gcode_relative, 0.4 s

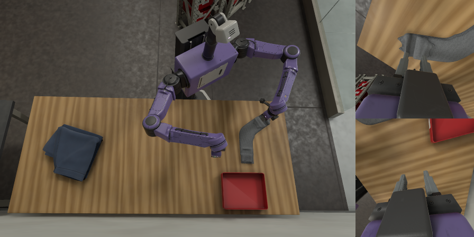R 512 -237 1021, 8 11 -99, 82 -57 0, 46. L 494 206 884, 0 6 -100, -1 -100 -6, 33. Base. Camera 590 -581 2274, -26 20 -94, 53 85 4

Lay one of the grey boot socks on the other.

T2 G91 G1 X-0.1 Y14.3 Z-5.7 A-9.8 B0.3 C-0.1 S36.3
